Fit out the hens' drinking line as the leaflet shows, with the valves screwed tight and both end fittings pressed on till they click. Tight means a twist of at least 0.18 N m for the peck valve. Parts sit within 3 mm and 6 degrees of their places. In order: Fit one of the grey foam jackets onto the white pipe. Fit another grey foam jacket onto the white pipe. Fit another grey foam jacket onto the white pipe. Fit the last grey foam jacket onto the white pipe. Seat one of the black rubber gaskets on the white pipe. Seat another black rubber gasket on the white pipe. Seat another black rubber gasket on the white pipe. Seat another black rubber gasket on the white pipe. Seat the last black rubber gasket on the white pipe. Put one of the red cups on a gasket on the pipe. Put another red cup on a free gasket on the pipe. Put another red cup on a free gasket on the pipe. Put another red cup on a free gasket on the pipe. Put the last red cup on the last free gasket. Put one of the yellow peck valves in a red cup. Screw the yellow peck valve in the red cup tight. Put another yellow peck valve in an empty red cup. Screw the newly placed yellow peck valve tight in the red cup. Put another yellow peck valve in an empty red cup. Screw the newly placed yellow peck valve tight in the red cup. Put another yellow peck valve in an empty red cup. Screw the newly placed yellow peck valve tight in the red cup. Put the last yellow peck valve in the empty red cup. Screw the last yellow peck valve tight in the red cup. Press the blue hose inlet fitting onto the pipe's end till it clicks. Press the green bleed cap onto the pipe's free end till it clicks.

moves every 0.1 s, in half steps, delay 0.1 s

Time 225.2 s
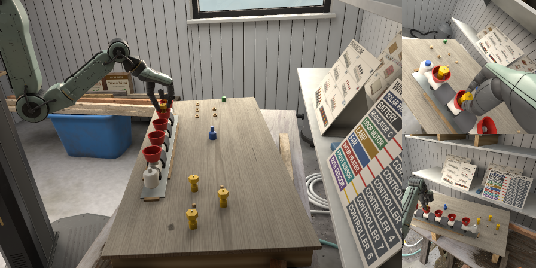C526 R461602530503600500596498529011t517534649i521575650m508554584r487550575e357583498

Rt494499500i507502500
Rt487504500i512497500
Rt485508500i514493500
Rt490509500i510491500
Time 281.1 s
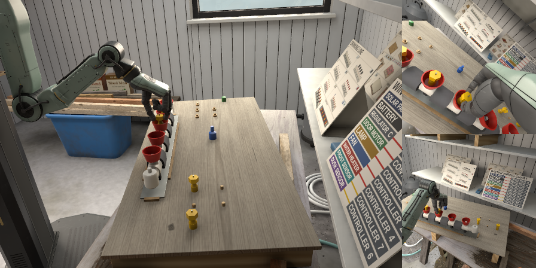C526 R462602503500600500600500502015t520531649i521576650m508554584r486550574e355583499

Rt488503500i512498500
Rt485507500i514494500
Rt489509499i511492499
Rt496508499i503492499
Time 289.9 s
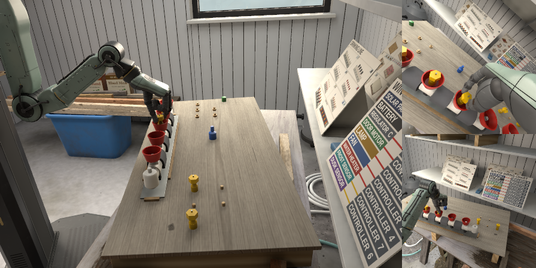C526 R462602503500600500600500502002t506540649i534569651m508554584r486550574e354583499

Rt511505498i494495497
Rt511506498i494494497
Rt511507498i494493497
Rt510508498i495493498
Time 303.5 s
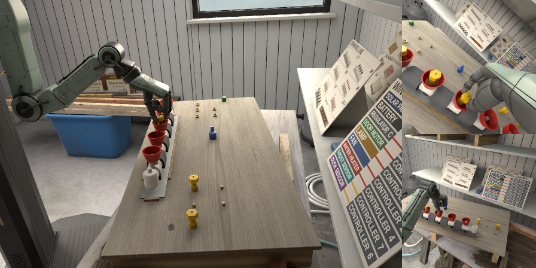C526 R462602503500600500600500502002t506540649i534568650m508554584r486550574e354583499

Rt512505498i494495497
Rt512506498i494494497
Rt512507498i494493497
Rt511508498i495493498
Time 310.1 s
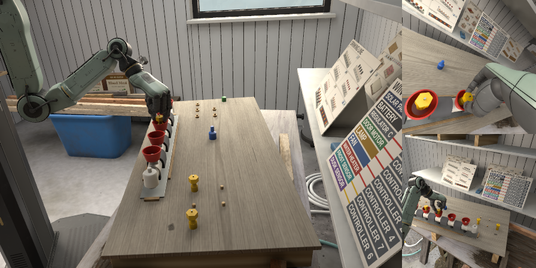C526 R461602504501600500583500445008t513536648i522573650m508554576r486551567e358583498

hold
hold
R498500498498490502500t514522494i502482494
R497500497498478500500t507509498i501493498
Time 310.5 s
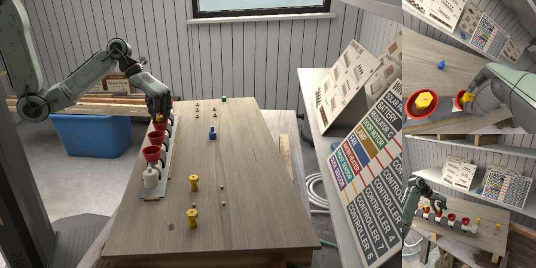C526 R461602504501600500584500446009t513536648i522573650m508554576r486552567e358583498

R497500497500474500500t499500500i500499500
R498500498500474500500t499500500i500501500
R498500498500484500500t499499500
R498500498500494500500i500500499
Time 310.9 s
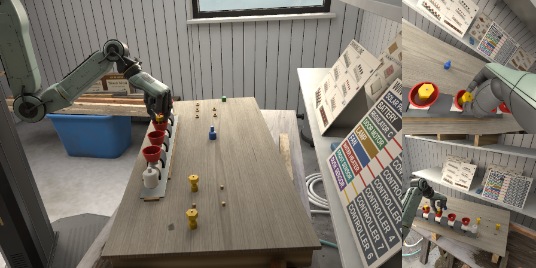C526 R461602503500600500593500463011t514534648i522575650m508554576r486552567e355583498

Rt499498499i500501499
Rt501495500i499506500m500499503r500499502
Rt503493500i498509500m500499507r500497507
Rt504495501m500500507r500497508
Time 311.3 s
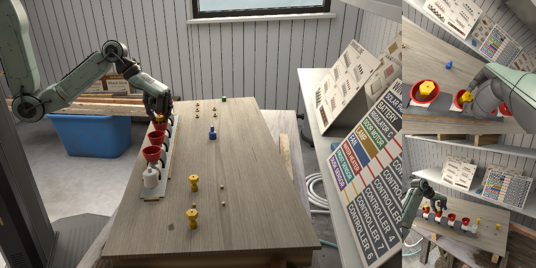C526 R461602503500600500594500465015t514532648i522578650m508554577r486552568e354583498

R500496500t504499500i499502500m500500507r500498508
R500484500t503497500i500502500m500500506
R502472500t502496500i500503500m500500503r500500503
R502468500m499500502
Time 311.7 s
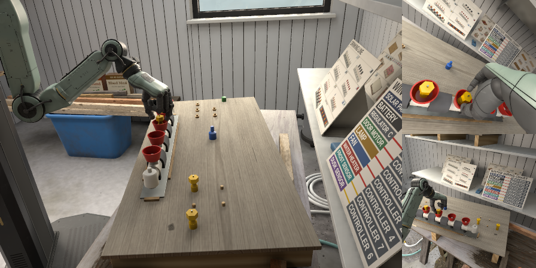C526 R461601503500600500594500465023t519527648i520585650m508553586r486548578e355583498

R504470491m499500502r500500501
R518482461500494500500m500500502
R531494431500486500500
R535502422500478500500
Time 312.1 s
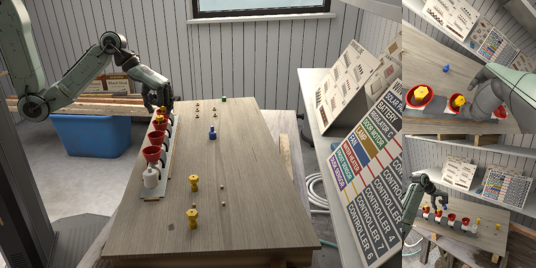C526 R463595500500600500594500467028t519524648i520588650m508553589r486548579e360583499

R536508424500472500500
R536512424500470498500
R533512423500466498500
R535514420498464498500
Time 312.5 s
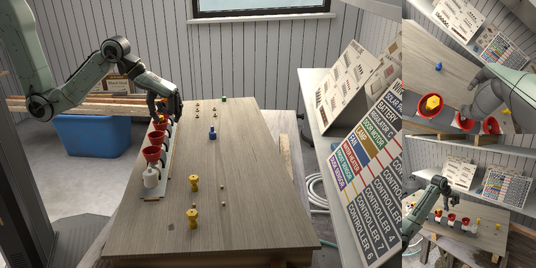C526 R471597482500600501599500487028t519524648i520588650m508553589r486548579e368583498

R536514418498466500500
R536516418500466500500
R535516420500464498500
R535518422500464498500
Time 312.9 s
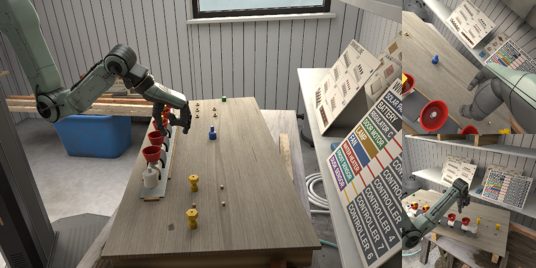C526 R479600464499600501599500515028t519524648i520588650m508553589r486548579e381581489

R535520422498466498500
R533528423498470500500
R533534423500474500500
R530538434500480498500
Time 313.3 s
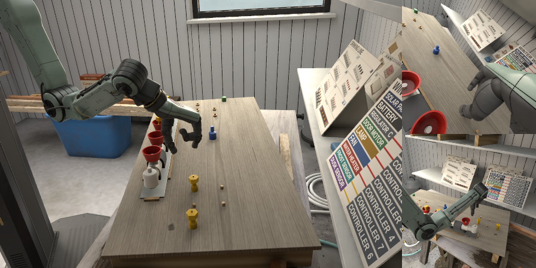C526 R486605447500600500592500540028t519524648i520588650m508553589r486548579e394575476

R520542454
R511534475498498498500
hold
R500502502
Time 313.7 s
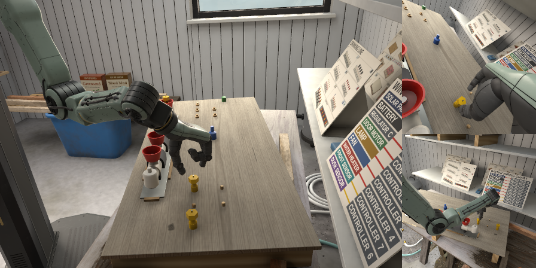C526 R491614436500600501587500549028t519524648i520588650m508553589r486548579e400570468

hold
hold
hold
R498522500500498500500t500502500i499499500
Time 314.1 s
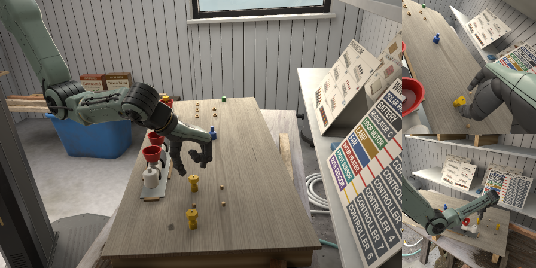C526 R491614436500600500587500549028t519524648i520588650m508553589r486548579e400570469

R498544500t500505500i500496500
R500542500
R500528500t500504500i500496500
R500514500t500503500i500496500
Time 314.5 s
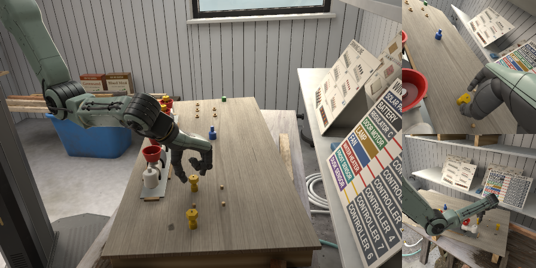C526 R491621436500600500587500550022t520528648i520585650m508553589r486548579e400571469

Rt500503500i500496500
R500500500t500503500i500496500
Rt500503500i501496500
Rt500503500i501496500
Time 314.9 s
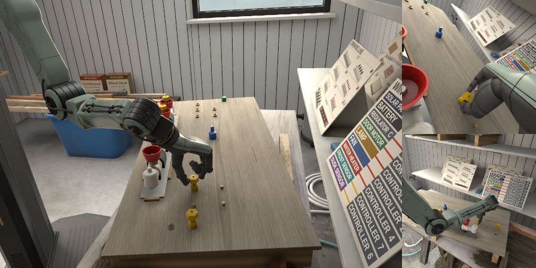C526 R491623436500600500587500550017t520531648i520581650m508553589r486548579e399571469

Rt500504500i501496500
Rt500504500i500496500
Rt500504500i500496500
Rt500502499i500497499
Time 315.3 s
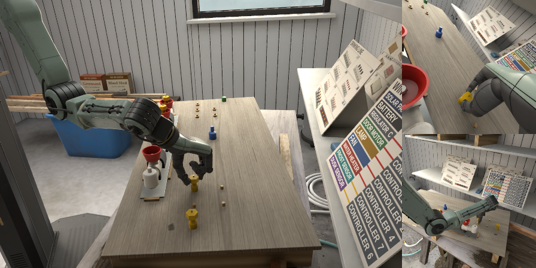C526 R491623436500600500587500550011t520535649i521577650m508553589r486548579e399571469

Rt501507498i501493498m500500497r500500498
Rt501512497i502489497m500500496r500500496
hold
R500496500t501512497i502488497m500500496r500500497
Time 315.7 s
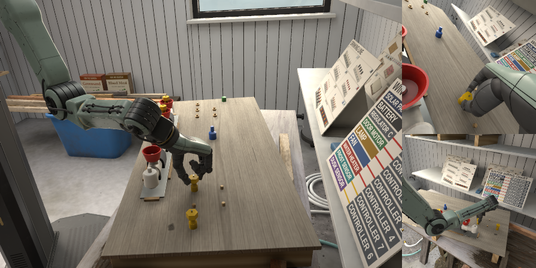C526 R491623436500600500587500550009t520536648i521575650m508553586r486548576e399571469

R500484500m500500496r500500497
R498470500m500500496r500500497
R494448508i501488496m500500496r500501497
R488432519500500502500m500500496r500501497
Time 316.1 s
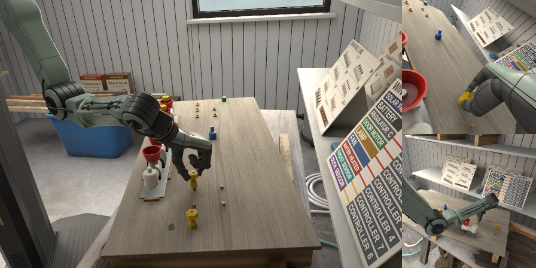C526 R491618436500600500587500550009t520536648i522575650m508553581r486549573e399571469

R474426539
R460430556500502502500t501512497m500501497r500501497
R448442569500504502500
R444452577
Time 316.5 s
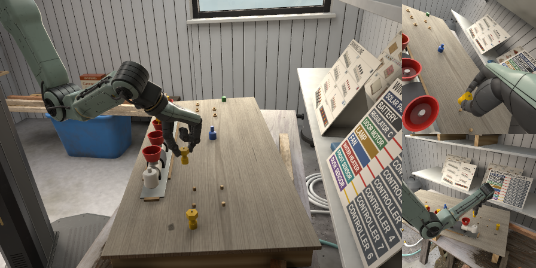C526 R484602445500600499588500548009t520536648i521575650m508554577r486550569e396574473

R441462581502502502500m500500499r500502499
R439468584502504502500
R438472586
R439478584
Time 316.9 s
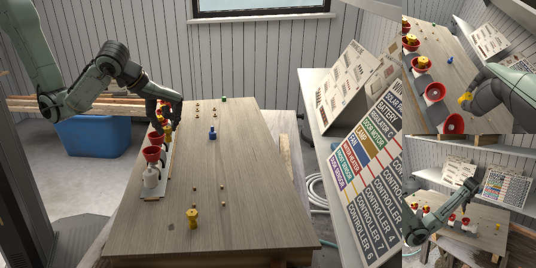C526 R471594463501600499589500546009t520536648i521575650m508554576r486552567e385579484

R450496569
R464510549502500502500
R482510527
hold
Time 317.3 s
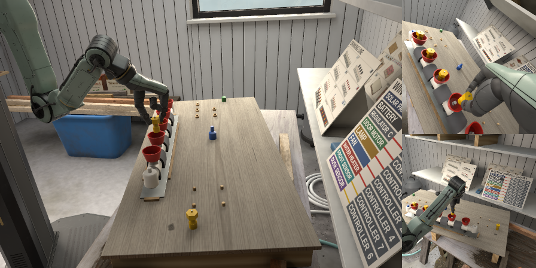C526 R461593477500600499589500546009t520536648i521575650m508554576r486552567e374582493

hold
hold
R498518500
R498534500
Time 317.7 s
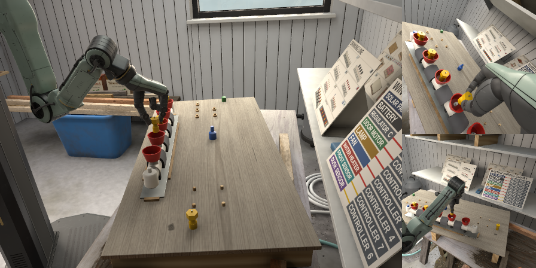C526 R461593477500600500589500546009t520536648i521575650m508554576r486552567e373582493

R498532500
R500520500
R500518500
R500516500500502500500
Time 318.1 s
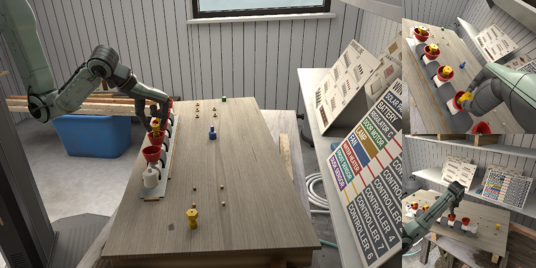C526 R461600477500600500589500546009t520536648i521575650m508554576r486552567e370583495

R500508500500508500500
R500502500500516500500
R500502500500526500500
R500502500500534500500
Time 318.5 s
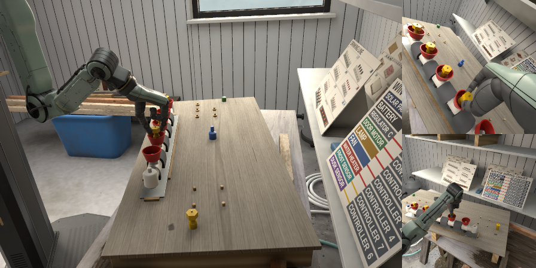C526 R461601477500600500593500538009t519536648i521575650m508554576r486552567e368583496

R500502500500538500500
R500502500498538500500
R500502500498538500500
R500502500500538500500
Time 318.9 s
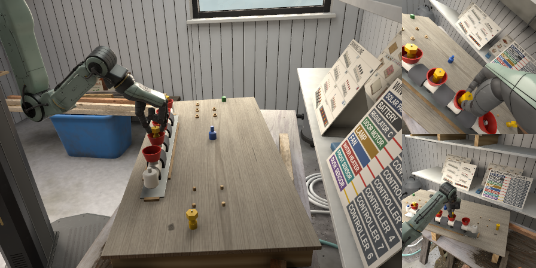C526 R461601477500600500599500510009t519536648i521575650m508554576r486552567e362583499

R500502498500538498500
R500502498500536498500
R500502500500530500500
R500502500498524500500
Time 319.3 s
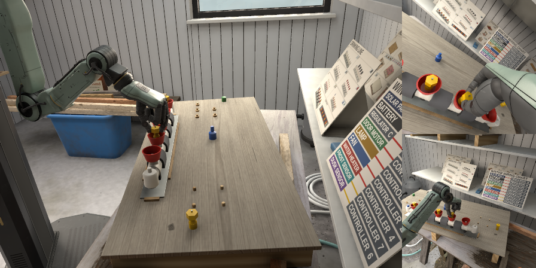C526 R461601477500600500598500483009t519536648i521575650m508554576r486552567e357583501

R500502500498514500500
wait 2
Rt501507498i501493498m500500501r500500501
Rt500499500i500501500m500500502r500499502
Rt500495500i501505500m500500503r500499503
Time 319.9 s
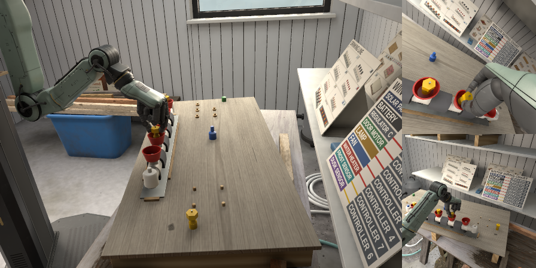C526 R461601477500600499597500474010t519536648i521575650m508554576r486552568e356583501

Rt495497500i504503500m500500503
Rt489501500i510500500m500500503r500500502
Rt485506500i514494500r500500502
Rt487509500i512492500m500500502
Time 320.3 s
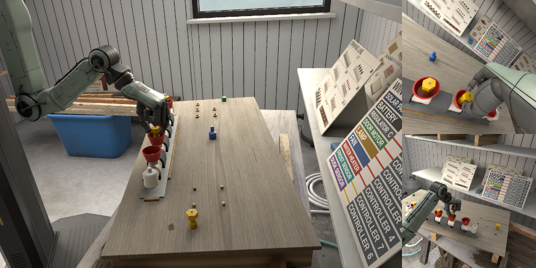C526 R461602477500600499597500474015t513532649i527578650m508554580r486551571e356583501

Rt494509500i505492500r500500502
Rt502509500i498492499m500500502
Rt508509499i495491498
Rt509506500i495493498
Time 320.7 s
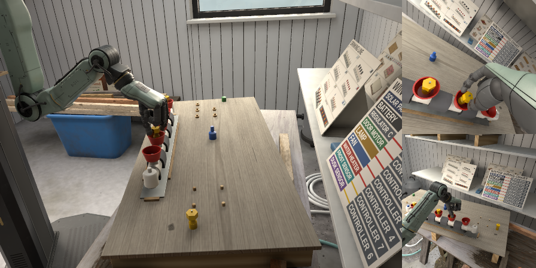C526 R461602477500600499597500474000t502542649i537568650m508554582r486551573e356583501

Rt509505500i496495498
Rt509505500i496495498r500499501
Rt510505499i495495498m500500501
Rt511505498i494495497
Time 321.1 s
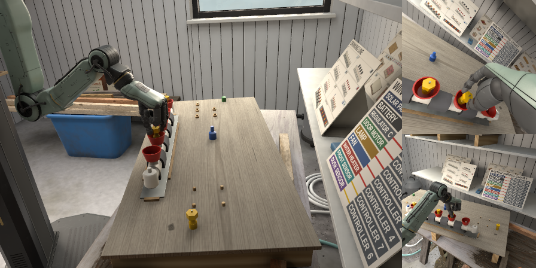C526 R461601477500600500597500474001t505541649i534569650m508554583r486551574e356583501

Rt512505498i493495497
Rt512506498i493495497
R500498500t512508498i494494498
hold
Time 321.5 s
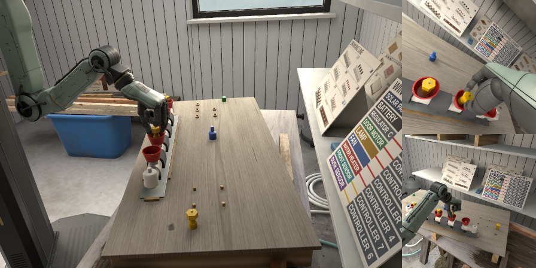C526 R461602477500600500597500474008t513537649i526573650m508554584r486550574e356583501

Rt505500499i497500500
Rt503498499i498502499
Rt503496499i499504499
Rt499497500i501504500
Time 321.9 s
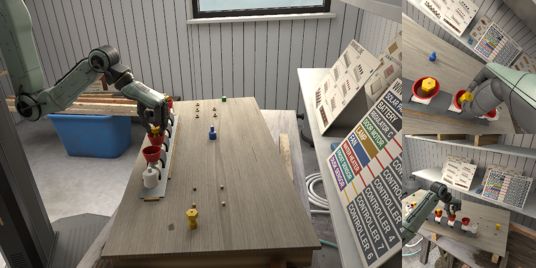C526 R461602477500600500597500474012t519534649i521576650m508554584r486550574e356583501

Rt492500500i507501500
Rt485505500i513496500
Rt484509500i515492500
Rt490509500i509492500
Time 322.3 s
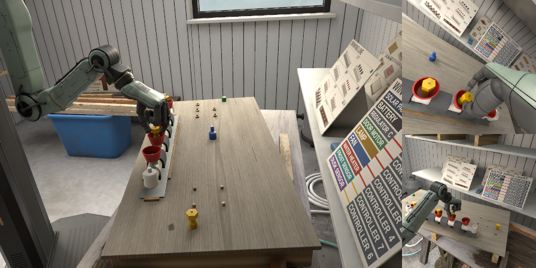C526 R461601477500600499597500474014t511533649i529577650m508554584r486550574e356583501

Rt499509500i502492499
Rt506509499i496491498
Rt508509499i494491498
Rt509506500i496494499
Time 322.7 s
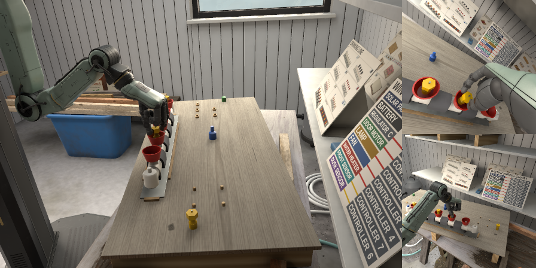C526 R461601477500600499597500474000t503542649i536567649m508554584r486550574e356583501

Rt509505500i496495498
Rt509505499i495496497
Rt510505498i494496497
Rt511505498i493496497
